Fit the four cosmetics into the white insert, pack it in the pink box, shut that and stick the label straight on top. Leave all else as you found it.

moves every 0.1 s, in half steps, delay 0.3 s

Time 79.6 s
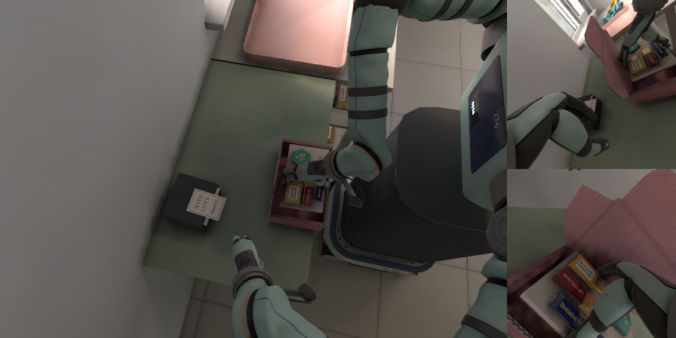C569 R533684311500600501401500517081t513483599i518594601m503593603e559598368 L500662264500600500540500408030t513482605i518439605m504439605e569629205

Rt498506502i500486504m500492501
hold
hold
R504514500 L504496500
R504534500
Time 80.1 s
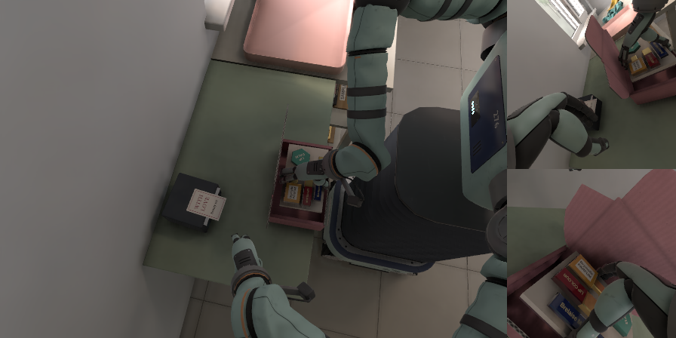C569 R532684311500600501401500517081t513482599i518594601m503593603e559598368 L500662264500600500540500408030t513482605i518439605m504439605e568629205

R502542500
R502544500
R502544500
R504544502
R504534502
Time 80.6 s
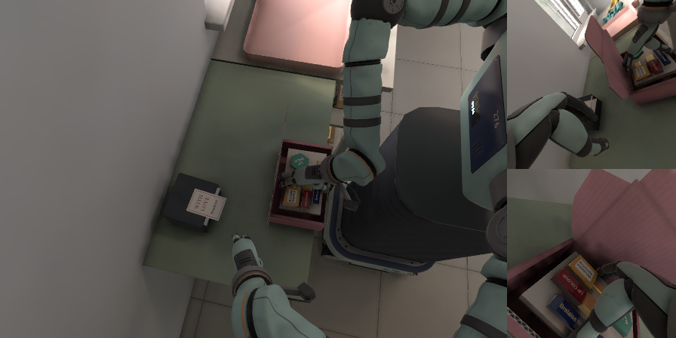C569 R532694311500600501401500517081t513482599i518593601m503593603e558605366 L500662264500600500540500408030t513482605i518439605m504439605e568629205

R502522502
R499514508
R498508518
R495502530498502500500e493510530
R490500541e490518547
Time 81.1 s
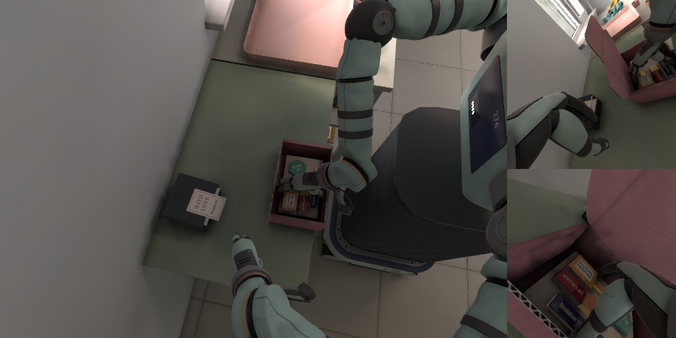C569 R532703311500600501401500517081t513482599i518593601m503593603e558612365 L500662264500600500540500408030t513482605i518439605m504439605e568629205

R487500551t500508502e491514551
R487500555500502498500
R487500555
R487500555
R487500555500502498500
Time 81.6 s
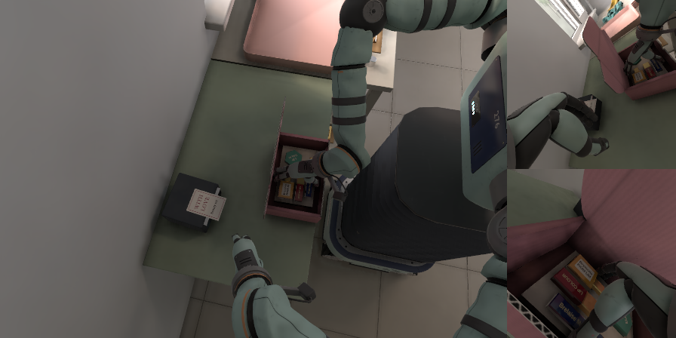C569 R529703322499600500402499518081t513482599i519593601m504593603e556614376 L500662264500600500540500408030t513482605i518439605m504439605e568629205

R487500557
R485500557500502498500
R485500555
R487500551500504498500
R490500545
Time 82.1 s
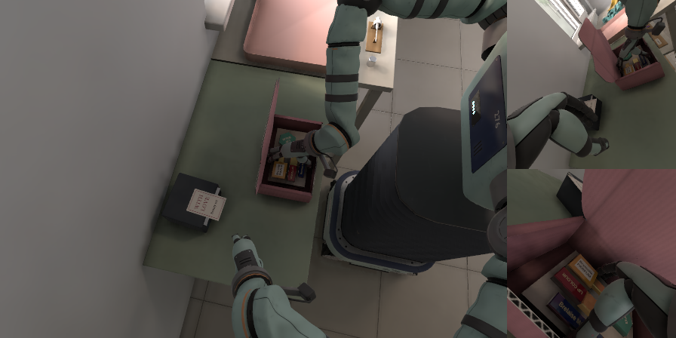C569 R525703336499600500402499518081t514482599i519593601m504593603e556612389 L500662264500600500540500408030t513482605i518439605m504439605e568629205

R496500528
hold
hold
hold
R502498496
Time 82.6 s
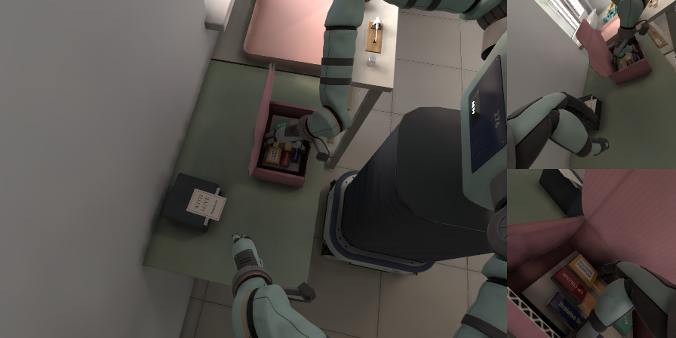C569 R522703344499600500402499520081t514482599i519593601m504593603e556612396 L500662264500600500540500408030t513482605i518439605m504439605e568629205

R503496490e497496484
R503496486
R505496486
R505496492
hold
hold
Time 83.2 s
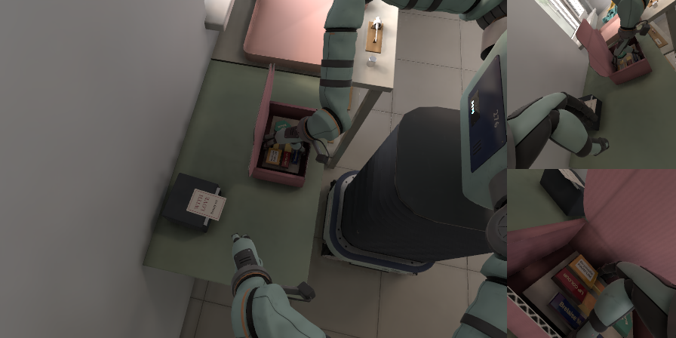C569 R522703342500600500402500520081t514482599i518594601m503593603e556611393 L500662264500600500540500408030t513482605i518439605m504439605e568629205

hold
Rt499504502i500493502m500496501 L504492526498520504500
Rt499500500i500500501m499500500 L504488551495542510500
Rt500499499i500501499m500501499 L504484565495554514500
Rt498499499i500501499m500502499 L506482573495558514500
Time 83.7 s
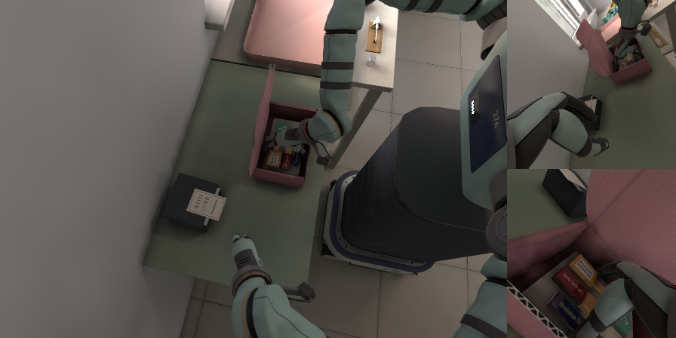C569 R523703341500600500402500520081t514482599i518594601m503593603e556611393 L500662265500600500538500408030t513482605i518439605m504439605e569629205

Rt499499499i500500499m500501499 L506480573497560514500
Rt500499499m500501499 L504478571499560514500
R502492500 L504476571501562514500
R502486500t501500500 L506474571503562514500
R502468502t502499500 L506474571503560514500
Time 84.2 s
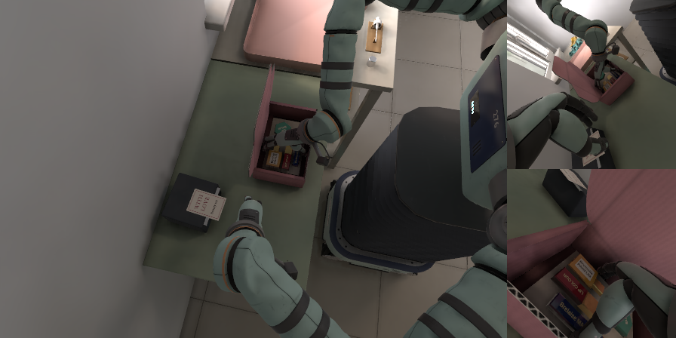C569 R522703341500600500402500520081t513479598i518597600m503596602e556611393 L500658285486599500481497402030t513482605i518439605m504439605e553634219

R504448502t501500500 L504474571505560514500
R504436500 L504472571507560515500
R502432500 L504474569509560513500
R502438500m500502499 L504482569509560511500
R502450502t499500500 L502496564509556511500
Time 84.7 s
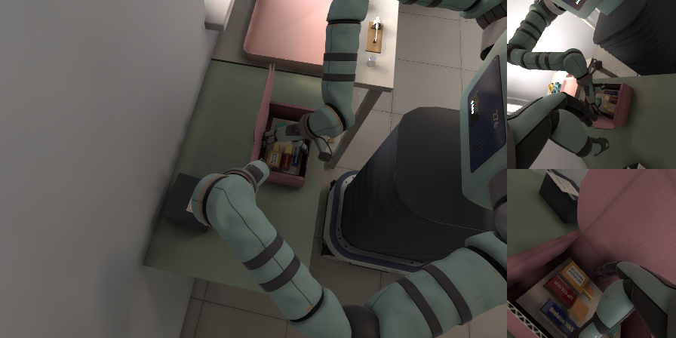C569 R522695341500600500402500520081t515480598i518597600m503596601e557606394 L500652302477596513434495425030t513482605i518439605m504439605e543633233

R502470502 L502518544507538507500
Rm500502499 L502534520504518502500
Rt501500500m500502499 L504524504
Rt501500500
L502498500
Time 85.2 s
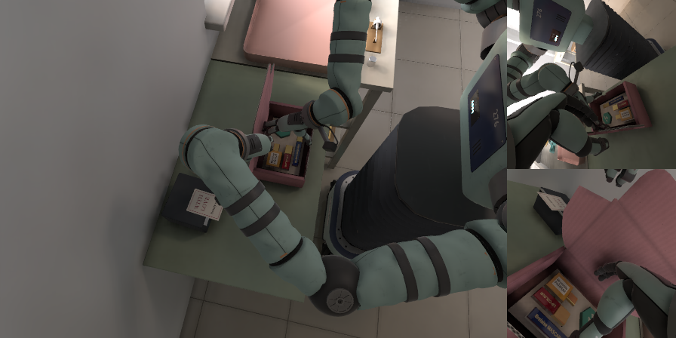C569 R523683342500600500402500520081t514480598i518597600m503597601e559596396 L500653318480593531408493462030t513482605i518439605m504439605e536632251

Rm501502499
R504492500500498500500t498502501i500499501m501499501
R506466499500492498500t498507505i500493505m500493505e507478509
R512438497501482494500t498511506i500490505m500489505e518454524
R522422496503462486500i500488505m500488504
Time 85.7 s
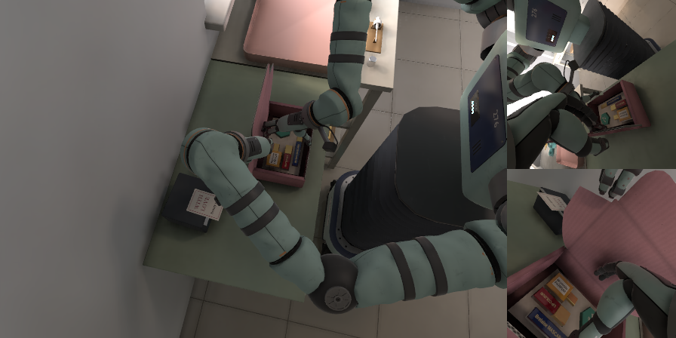C569 R523683341500600500402500520081t515480598i518597600m503598600e559596396 L500655318480593531407493463030t513482605i518439605m504439605e536634252

R531418495504444482500t500510503i500488502m500488501
R531426495506436482500t500512502m500489501
R526434496505436484500i500489500m500487500
R522442500507434489500t500505500i500488500m500488500 L502496500
R520448504509434493500t500505500i500487500m500488500
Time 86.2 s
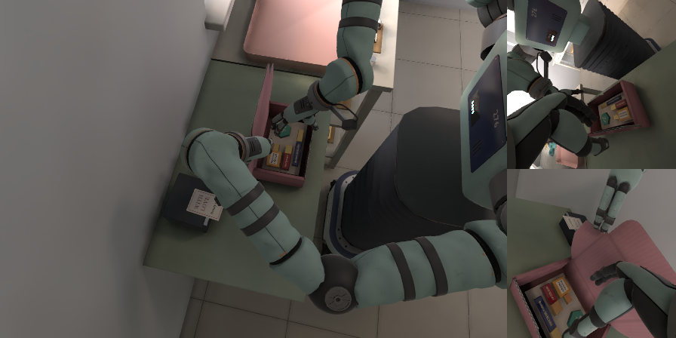C569 R528666340509599504401510487078t513492604i518582605m504584605e564585404 L500655318480593531407493463030t513482605i518439605m504439605e536634252

R515456511509434495500t500509500i500488500m500488500
R511462517508434497500t500511500i500495500m500490500
R504468522506434503500t500510500i500495500m500495500
R500472528506434505500t500509500i500496500m500497500
R493476536503434506500t500500499i500498500
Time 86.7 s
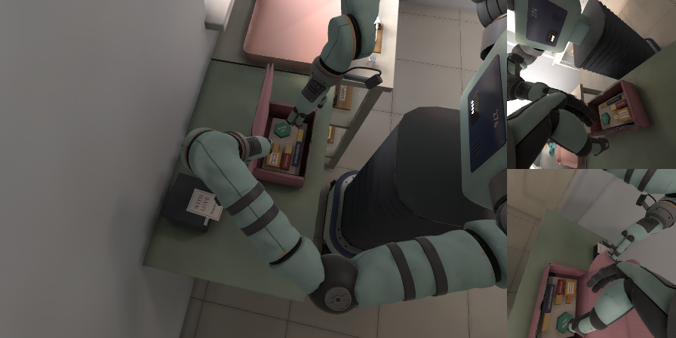C569 R532652342510598519428520434048t513505605i518565605m504566605e570583415 L500655318480593531407493463030t513482605i518439605m504439605e536634252

R488482541501432510500t500508499i500492499m500495499
R484486547499434512500t500503500i500499500m500499500
R481490551497434512500t500505500
R475494554495434512500t500507499i500498500m500499500
R471498560493436513500t500502500i500501500m500501500
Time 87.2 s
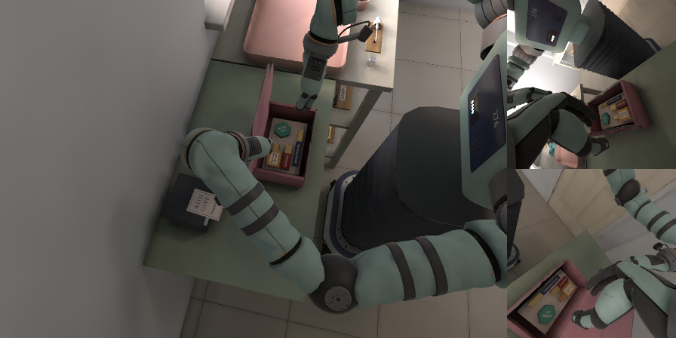C569 R530646351490597522479520404032t513514604i518559605m504559605e573591426 L500655318480593531407493463030t513482605i518439605m504439605e536634252

R468502563491436513500
R464508565489434511500
R462516569485436511500
R460524567485440511500
R471534550489456507500
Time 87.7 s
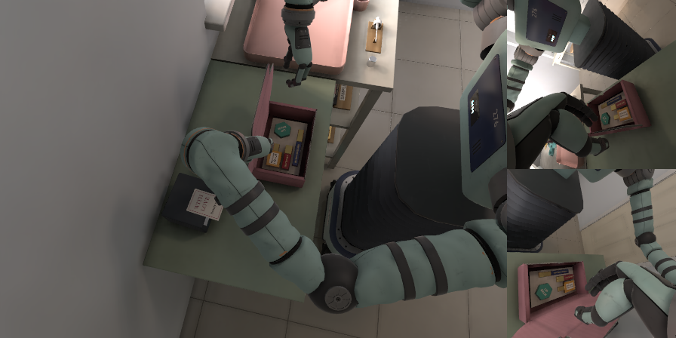C569 R520646368470595498543512410029t513519604i518560605m504560605e576607435 L500655319480593531407493463030t513482605i518439605m504439605e536634252

R486538527496476504500
R495524510
hold
R504498498502500500500
hold
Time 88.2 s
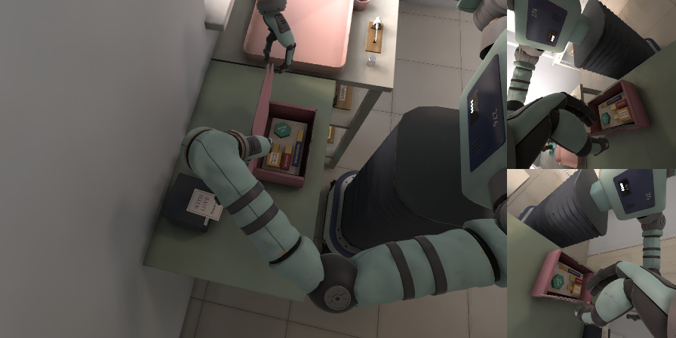C569 R513655379469593479570507429029t513518604i518560605m504561605e574616433 L500655319480593531407493463030t513482605i518439605m504439605e536634252

R502502500 L502502500
R502518498500504500500e500506500 L502518500500498502500
R504536496500510500500 L502536502500494500500
R504546496500516500500 L502546502500486500500
R503544494500524502500 L504544504500476500500e516550497
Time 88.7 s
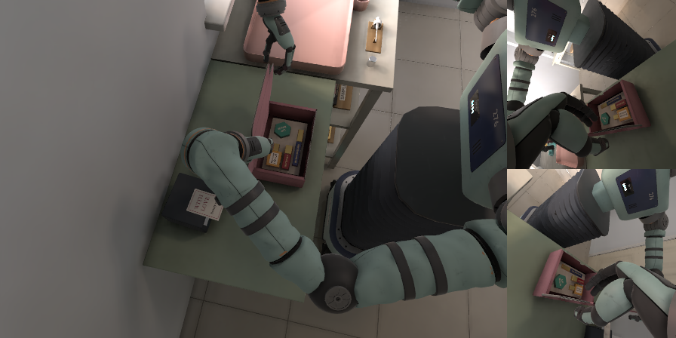C569 R513656379469593480570508429029t513518604i518560605m504561605e574616433 L500656319480593531408492463030t513482605i518439605m504439605e536634252

R507528493500540502500 L508528505500460500500e521548486
R509508493500552500500 L512508505500448502500
R511496491500558500500 L514498503500442502500
R513496489500562500500 L516496503500438500500
R513496487498564500500 L516496505502436500500
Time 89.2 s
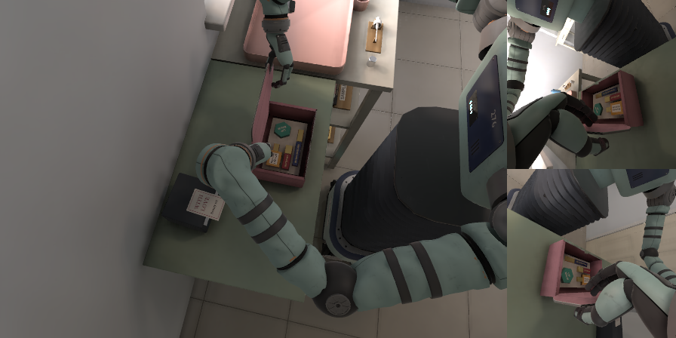C569 R513666378464593489549508413029t513518604i518560605m504561605e577621437 L500666320473593525420492441030t513482605i518439605m504439605e540645250

R511496485498564500500e513468511 L515498507502436500500
R512496481500564500500 L517498512502436500500m499501500e513514489
R512496477500564500500 L521496514500438500500e506510499
R511496469500562502500m499501501 L522496522500438500500e497504510
R509496463500558502500 L523498530500442500500t502497499m499499500e490500523
